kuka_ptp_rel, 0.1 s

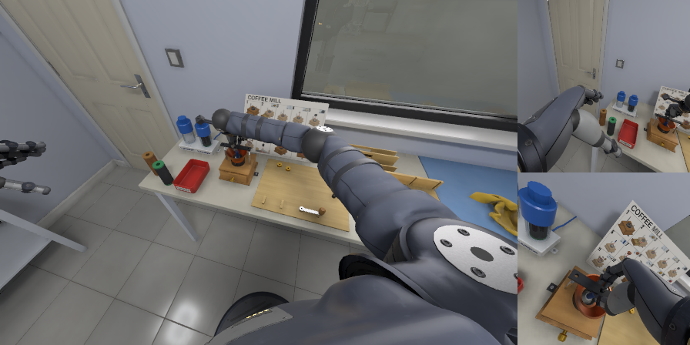R joints 74 20 -79 63 38 -83 85, 710 -181 167, 0 0 -100, 77 -64 0, 14, tips 16 31 123, 24 60 125, 7 60 125, -10 43 56, -22 42 51. L joints 21 55 9 115 79 -62 39, 541 296 401, 28 -70 -65, -95 -12 -28, 96, tips 15 12 123, 21 -106 124, 4 -106 125, -13 -107 122, -28 -104 102. Torso joints 783. Base. Head -24 49. Camera 121 -31 672, 60 -27 -75, -41 -91 0

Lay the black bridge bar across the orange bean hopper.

R: PTP_REL {A1 -0.03, A2 -0.16, A3 0.05, A4 -0.06, A5 -0.14, A6 -0.47, A7 0.61}
R: GRIP(0.1)
